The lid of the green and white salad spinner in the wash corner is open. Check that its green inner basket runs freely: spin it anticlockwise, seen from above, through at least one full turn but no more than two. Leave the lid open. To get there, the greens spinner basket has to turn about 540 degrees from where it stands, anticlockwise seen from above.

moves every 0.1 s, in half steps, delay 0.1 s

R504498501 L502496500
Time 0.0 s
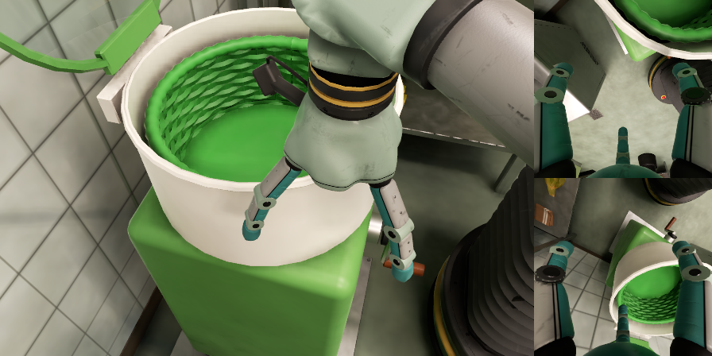C550 R542571426500600500467500405142t500418647i571541647m429541647e605516457 L512586310500600500533500595142t500582647i571459647m429459647e556534255

Lt500492503i496502502m504502502
Lt500463510i487506506m512507506
L504498501t500431507i467516510m532519510
R502498500 Lt500409489i448526507m550530507
Lt500421476i458520504m540524504
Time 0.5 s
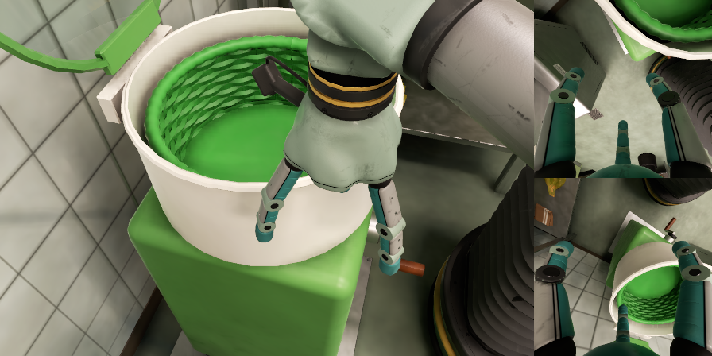C550 R542571426500600500467500405142t500418647i571541647m429541647e605516457 L512586310500600500533500595087t500533657i552468654m447470654e556534255

Lt500454479i475512500m524514500
hold
Lt500495496i492505498m507504498
Lt500503502i491507490m509505491
Lt500519511i493508474m508504474
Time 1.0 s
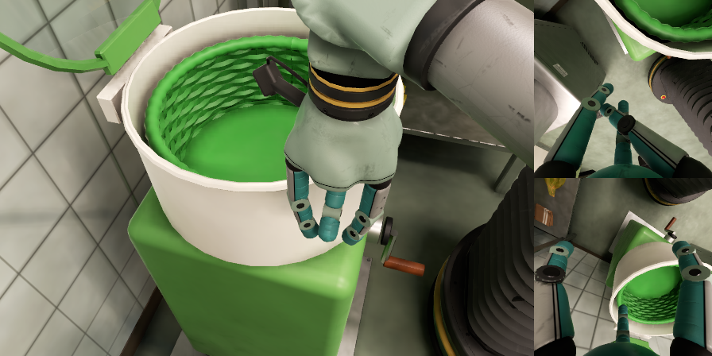C550 R542571426500600500467500405142t500418647i571541647m429541647e605516457 L512586310500600500533500595032t500471634i516486655m482490655e556534255

Lt500528514i499505459m503501459
Lt500521509i508499463m494496463
Lt500519508
Lt500510503i502496491m498497491
Lt500505501i502498497m498498496
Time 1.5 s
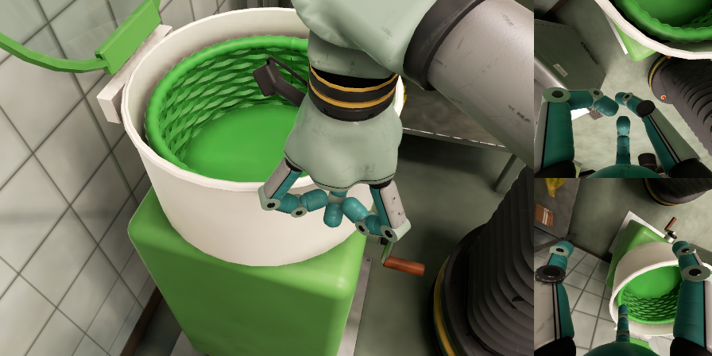C550 R542571426500600500467500405142t500418647i571541647m429541647e605516457 L512586310500600500533500595009t500497646i515492610m484491610e556534255

Li501499498m499499498
L500494508500500502500
L496490520501502504500
L485484544503504507500
L474478572504506511500
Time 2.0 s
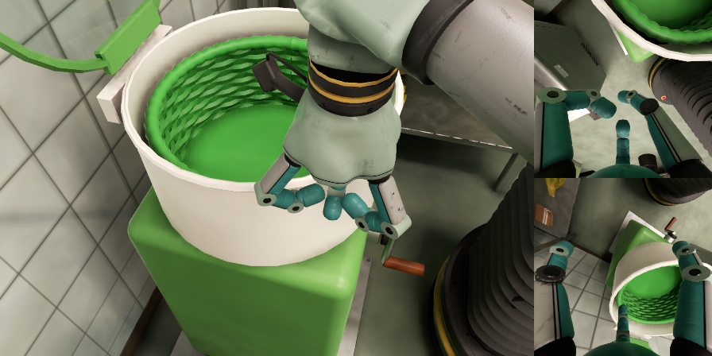C550 R542571426500600500467500405142t500418647i571541647m429541647e605516457 L511585312499600500533500594009t500500647i516491608m484490608e556534256

L465476597505506515500
L460478614507508518500
L456486622506508520500
L453496625508510520500
L455508626508510520500
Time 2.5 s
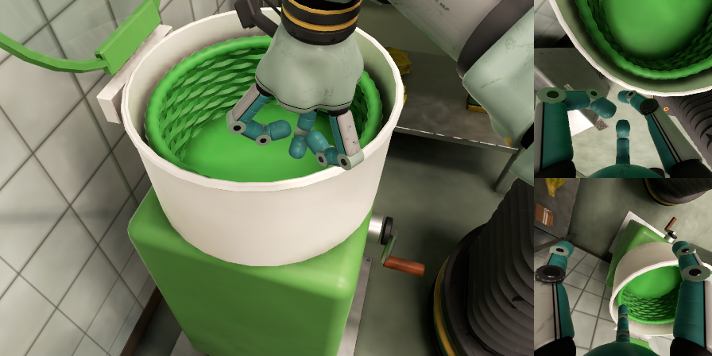C550 R542572426500600500467500405142t500418647i571541647m429541647e605516457 L503582331489599504538500593009t500500647i516491608m483490608e550533270

L456520624508510520500
L457532620508508520500
L457544616508508520500
L460558611508510520500
L464572603508510520500
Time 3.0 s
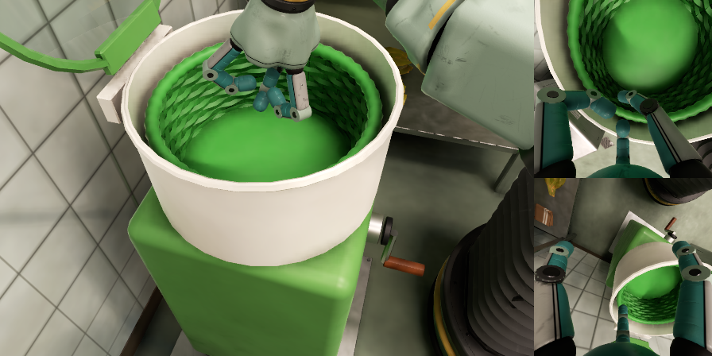C550 R542571426500600500467500405142t500418647i571541647m429541647e605516457 L492589358476596511544501590009t500500647i516491608m483490608e546538293

L466586593508510520500e506574585
L470596584508508520500e512582578
L474606574508510520500e515586572
L477612567508510520500e520586565
L481618557508510520500e526590558
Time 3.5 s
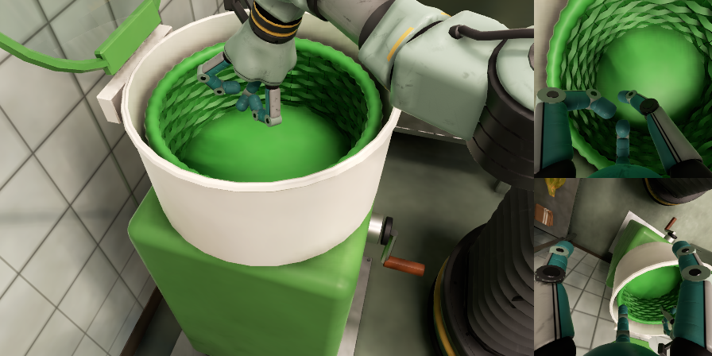C550 R542572426500600500467500405142t500418647i571541647m429541647e605516457 L485608376465592518550502587009t500500647i516491608m483490608e548553308

L485620548508508520500
L489614537507508518500
L491602527507508516500
L495580517506506513500
L498556510
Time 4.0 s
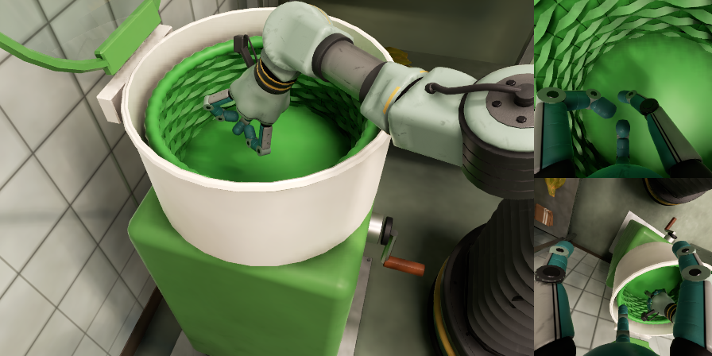C550 R542572426500600500467500405142t500418647i571541647m429541647e605516457 L481630384457587524554504584009t500500647i516491608m483490608e553568316

L501530504503502507500
hold
L502502498
hold
hold
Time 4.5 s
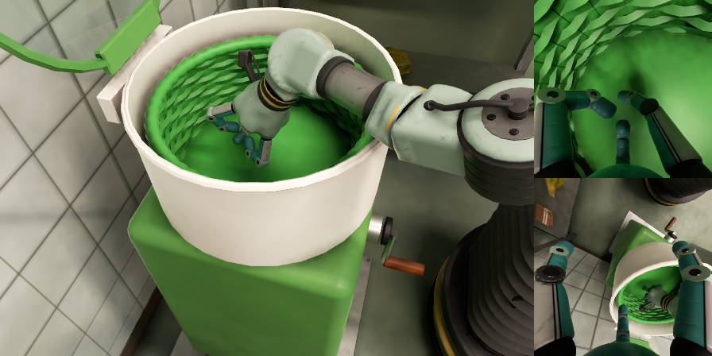C550 R542571426500600500467500405142t500418647i571541647m429541647e605516457 L481634385454585525555505584009t500500647i516491608m483490608e554571317

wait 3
L505494497
L507492497
hold
L505494497
hold
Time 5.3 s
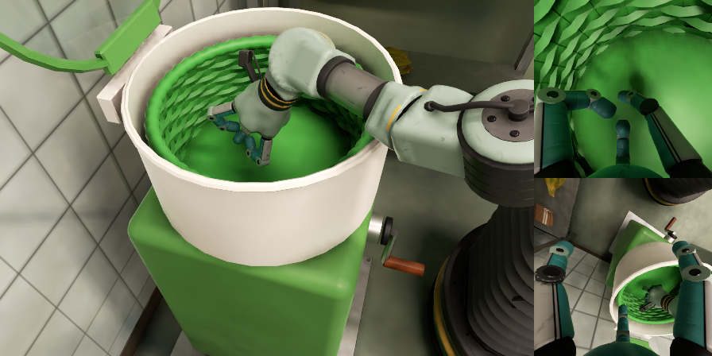C550 R542572426500600500467500405142t500418647i571541647m429541647e605516457 L481634385454585525555505584009t500500647i516491608m483490608e554571317

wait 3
L503502496
L503508496
L504512499
L504512499
L504512499
